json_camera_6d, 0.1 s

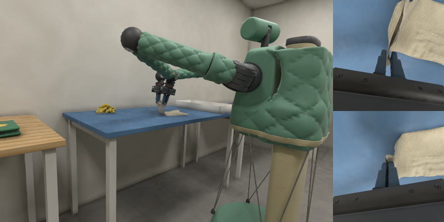R -72 -75 1517, -12 99 -2, 85 11 52, 3. L -16 -61 1412, -27 94 23, 84 11 54, 11. Base. Camera 1040, 4 -99 -14
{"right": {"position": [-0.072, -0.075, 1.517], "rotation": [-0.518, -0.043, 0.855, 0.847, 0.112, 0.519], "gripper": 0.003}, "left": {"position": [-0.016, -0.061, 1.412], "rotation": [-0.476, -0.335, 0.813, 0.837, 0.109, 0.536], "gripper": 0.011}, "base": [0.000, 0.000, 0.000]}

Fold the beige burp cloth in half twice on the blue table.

{"right": {"position": [-0.053, -0.087, 1.527], "rotation": [-0.519, -0.036, 0.854, 0.839, 0.169, 0.517], "gripper": 0.006}, "left": {"position": [0.005, -0.073, 1.423], "rotation": [-0.473, -0.336, 0.814, 0.822, 0.165, 0.546], "gripper": 0.006}, "base": [0.000, 0.000, 0.000]}
